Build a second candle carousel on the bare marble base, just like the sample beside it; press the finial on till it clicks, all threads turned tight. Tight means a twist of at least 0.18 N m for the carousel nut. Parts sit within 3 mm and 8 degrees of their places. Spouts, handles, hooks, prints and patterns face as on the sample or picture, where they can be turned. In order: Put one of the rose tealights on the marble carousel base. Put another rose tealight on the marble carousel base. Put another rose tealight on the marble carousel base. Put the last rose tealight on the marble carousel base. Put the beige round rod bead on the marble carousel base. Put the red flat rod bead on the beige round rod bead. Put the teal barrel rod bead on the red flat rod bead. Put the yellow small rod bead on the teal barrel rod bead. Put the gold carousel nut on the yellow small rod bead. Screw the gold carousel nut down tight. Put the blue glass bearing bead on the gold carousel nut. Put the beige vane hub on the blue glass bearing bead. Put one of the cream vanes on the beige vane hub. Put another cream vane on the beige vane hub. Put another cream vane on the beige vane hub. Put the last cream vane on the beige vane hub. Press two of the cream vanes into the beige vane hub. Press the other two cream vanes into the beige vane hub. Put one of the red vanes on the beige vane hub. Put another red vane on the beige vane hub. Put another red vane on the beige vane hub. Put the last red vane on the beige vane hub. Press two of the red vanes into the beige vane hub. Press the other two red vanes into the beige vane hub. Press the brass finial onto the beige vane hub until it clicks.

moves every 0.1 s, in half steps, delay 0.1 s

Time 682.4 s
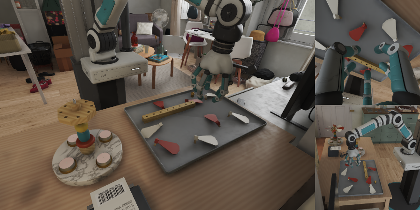C534 R550572381494599508400495495062t500461647i537488647m523531647r477531647l463488646e475484436

R587542537500532502500
R585544537500532502500
R581550536500530502500
R574554531499528504500
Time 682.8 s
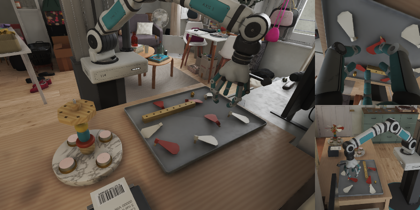C534 R570582389493599510402492519062t500461647i537488647m523531647r477531647l463488646e489497435

R551552521500524502500
R526544513500518500500
R507522505
R500506502500502500500
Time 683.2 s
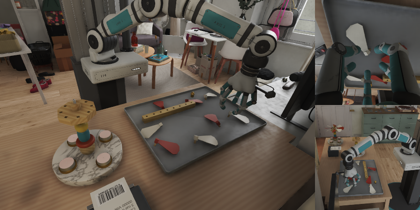C534 R578592392493599511406490532062t500461647i537488647m523531647r477531647l463488646e495506435

hold
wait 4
R496496499
hold
hold
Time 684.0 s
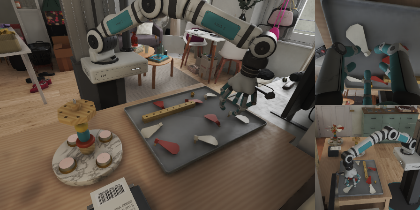C534 R578592392493599511406490532062t500461647i537488647m523531647r477531647l463488646e496506435

hold
Rt500521501i487504502m495493500r505493500l512504502
Rt500524499i487504501
Rt500535486i485505500l514505500
Rt500539470i490503498m498498500l511503498
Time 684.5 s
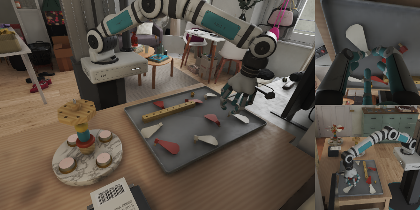C534 R578592392493599511406490532039t500482647i527491648m519526647r481526647l472491649e496506435

Rt500535468l507502498
Rt500526471
Rt500514482
Rt500506487
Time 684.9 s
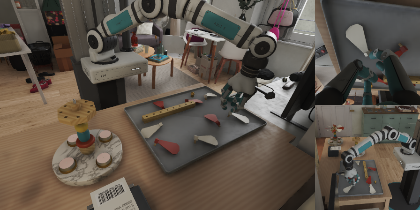C534 R578592392493599511406490532043t500527607i519494647m518525647r482525647l480493647e496506435

hold
hold
Rt500500499m493490501r507490501
Rm488483493r513482492
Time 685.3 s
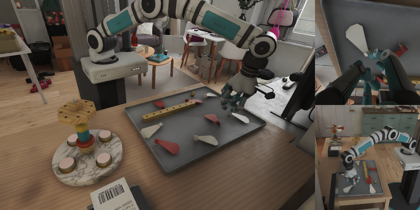C534 R578592392493599511406490532041t500528600i519494647m517523648r483523647l480493647e496506435

Rm485480487r515480487
Rm486480485r514481485
Rm487483483r513483483
Rm486485482r513485482
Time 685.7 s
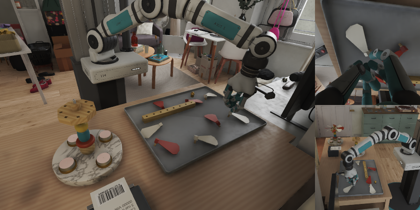C534 R578592392493599511406490532011t500528600i519494647m506502637r495502636l480493647e496506435

Rm485487481r515488481
Rm484490480r516490480
Rm483491480r517492480
Rm483493480r517493480
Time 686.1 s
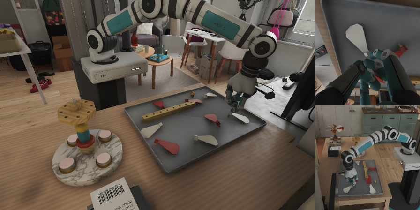C534 R578592392493599511406490532020t500528600i519494647m505489625r496488624l480493647e496506435

Rm483494479r517494479
Rm482495480r517496480
R496500499m482496479r517497480
R496512499502502498500m482496480r517498481
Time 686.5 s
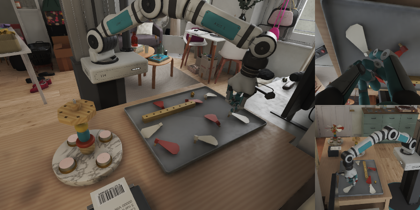C534 R577592392493599511406490532024t500528600i519494647m505486620r496484619l480493647e495506434

R496526499m483496480r517498481
R496530499m483497480r517498481
R496526499m483497480r517499481
R498514500m483497480r517499481
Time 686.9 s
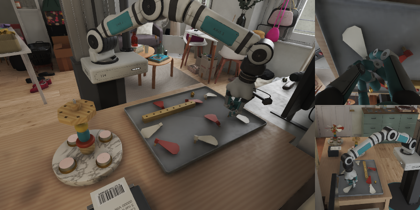C534 R577598391493599512406490533025t500528600i519494647m505485617r496483615l480493647e496508433

Rm483498480r517499481
Rm483498480r517499481
Rm483498480
Ri492503500m483498480r517499481l508503500
hold
Rm483498480r517499481
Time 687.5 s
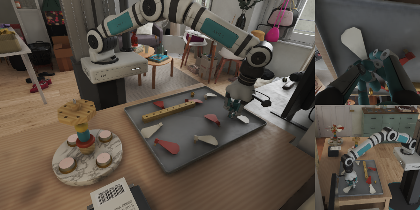C534 R577599391493599512406490533025t500529599i516495647m505485616r496483614l483495647e496509433

hold
Ri497500499l504501499
Ri495500498l505501498
Ri494500498m483498480r517499481l507501498
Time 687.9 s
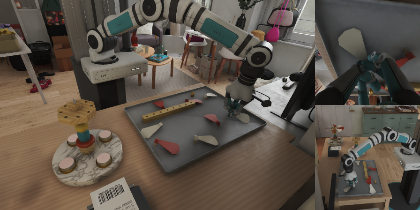C534 R577599391493599512406490533025t500529599i513496647m505485615r496483614l487496647e496509433

Ri492501497l507500497
Ri491501496l508500497
Ri490502495l508500496
hold
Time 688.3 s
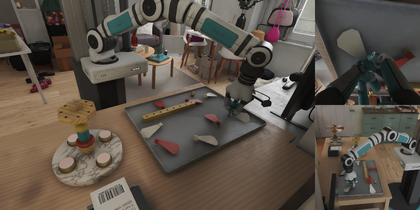C534 R577599391493599512406490533025t500529599i512496648m505485615r496483614l488497648e496509433

hold
R496472501
R494446499
R485432495500500498500
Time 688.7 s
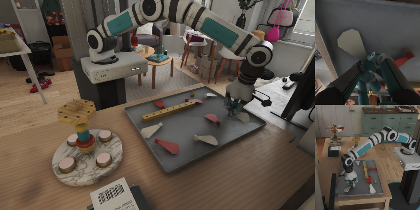C534 R577597391493599512406490533025t500529599i512496648m505485615r496483614l488497647e496508434

R471434489501500496500
R445436475
R421442464501500496500
R408450458501500494500
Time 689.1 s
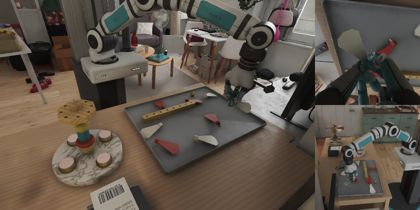C534 R569582387496599512406492533025t500529599i512496648m505485615r496483614l488497647e486494434

R404456457499500494500
R404458457499500496500
R404460457501500496500
R404460455501500496500
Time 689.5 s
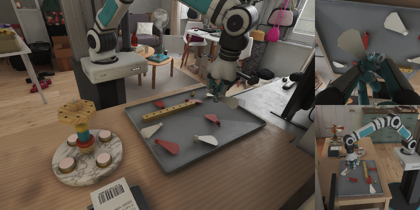C534 R551573379500599511406496533025t500529599i512496648m505485615r496483614l488497647e475484435

R404460455499500496500
R402460455499500496500
R402458455501500496500
R404458455501500496500
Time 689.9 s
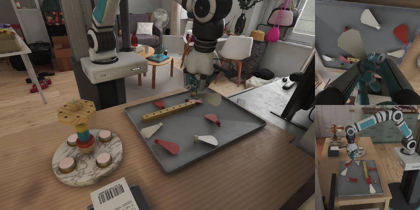C534 R530565369504599511406500533025t500529599i512496648m505485615r496483614l488497647e462476435

R404460455499500496500
R404462455499500496500
R402462455501500496500
R402464455501500496500
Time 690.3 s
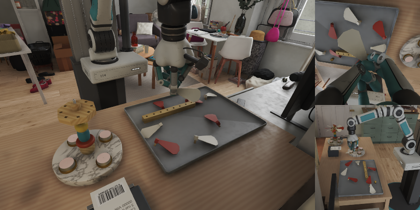C534 R509556359508599511406504533025t500529599i512496648m505485615r496483614l488497647e451472436

R402468455499500496500
R400470455497500495500
R400474455497500495500
R400480455495500495500
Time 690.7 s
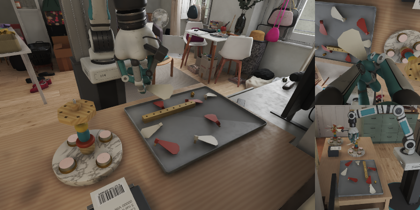C534 R485548347513599510406509533025t500529599i512496648m505485615r496483614l488497647e441471435

R398490454495500495500
R402504457497500495500
R410518458501500496500
R436528469502500498500
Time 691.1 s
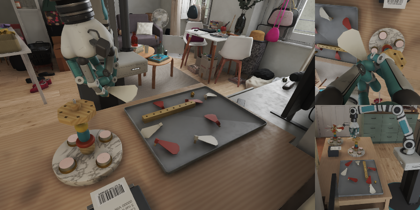C534 R466547338516598508406513533025t500529599i512496648m505485615r496483614l488497647e436471432

R464536484504498499500
R485522495
hold
hold
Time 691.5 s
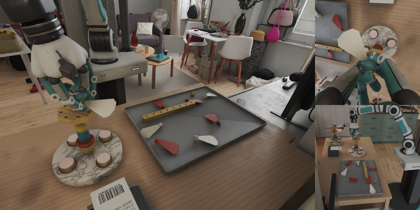C534 R456554333518598510406514532025t500529599i512496648m505485615r496483614l488497647e434474427

hold
hold
hold
R502500502
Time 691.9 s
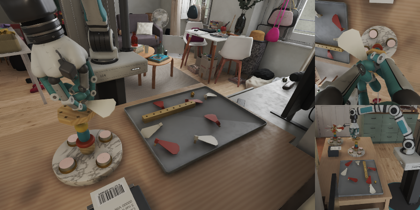C534 R456554333518598510406514532025t500529599i512496648m505485615r496483614l488497647e434474427

hold
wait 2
R499500504
R501502504
R501504504
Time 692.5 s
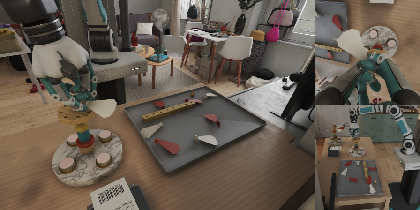C534 R456554333518598510406513532025t500529599i512496648m505485615r496483614l488497647e434474427

R499504504
R500504502
R500504502
R500504502500498502500
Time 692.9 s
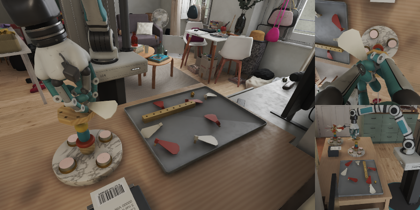C534 R457555334518598510406514532025t500529599i512496648m505485615r496483614l488497647e434474427

R500506502499496506500
R500510502499494508500
R500510502499494506500
hold
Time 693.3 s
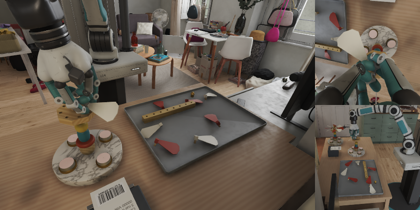C534 R457557334513599510405510529025t500529599i512496647m505485615r496483614l488496647e435474426

hold
R498500502
hold
hold
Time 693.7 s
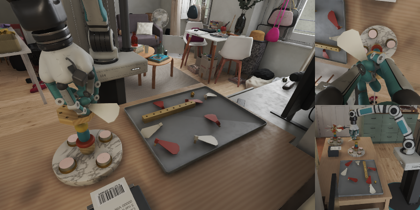C534 R457557334513599510405510528025t500529599i512497647m505485615r496483614l488496647e435474426

R500496502
R500490502
R498486502
R498486502
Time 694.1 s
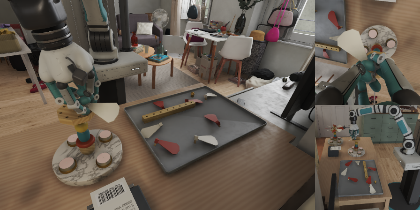C534 R457556334513599510405509528025t500529599i512497647m505485615r496483614l488496647e435474427

hold
hold
R500498502
hold
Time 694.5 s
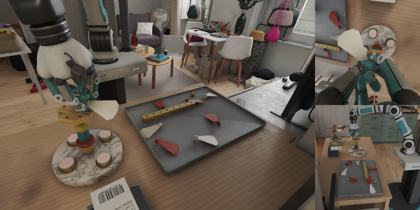C534 R457555334513599510405509528025t500529599i512497647m505485615r496483614l488496647e435474427

R500498502498498500500
R497498504490494498500
R497500506485490495500
R497500508483490493500
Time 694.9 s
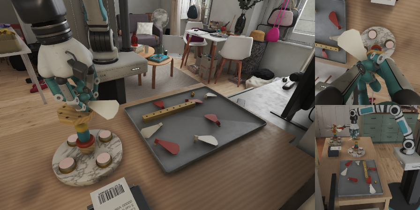C534 R457555334514599504404513523025t500529599i512497647m505485615r496483614l488496647e434472430

R499500506483490493500
R499500504489492496500
hold
hold
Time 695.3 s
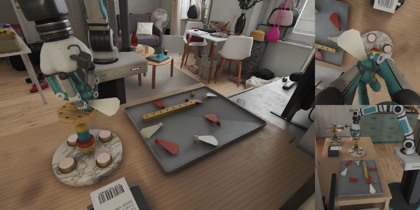C534 R457555335517599497403517517025t500529599i512497647m505485615r496483614l488496647e433470434

hold
hold
R498500502
R498502500
R500504500
